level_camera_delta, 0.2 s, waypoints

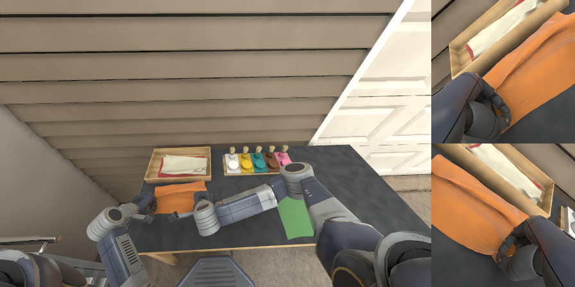R -75 658 239, -9 100 -3, -14 1 99, 0, tips 16 48 121, 16 62 124, 7 45 63, -10 43 56, -22 42 51. L -271 658 234, 9 100 0, -6 0 -100, 0, tips 15 -43 122, 17 -53 124, 7 -45 63, -10 -43 56, -22 -42 51. Base. Camera 672, 0 72 70, 100 0 0

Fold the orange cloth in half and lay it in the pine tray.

R500500500500500500500t501505498i501490497m500500501r500500500l501500501 L500500500500500500500t500503503i499495502m499501512r500503510l501503509 B500500500
